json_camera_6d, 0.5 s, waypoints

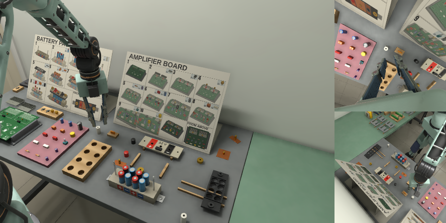R -254 29 932, -1 81 59, 94 -19 28, 28. Base. Camera 675, 2 -80 -59
{"arm": {"position": [-0.254, 0.029, 0.932], "rotation": [-0.340, -0.556, 0.758, 0.940, -0.193, 0.281], "gripper": 0.028}, "base": [0.000, 0.000, 0.000]}

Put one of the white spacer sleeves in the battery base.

{"arm": {"position": [-0.274, 0.034, 0.969], "rotation": [-0.354, -0.561, 0.748, 0.935, -0.198, 0.294], "gripper": 0.028}, "base": [0.000, 0.000, 0.000]}
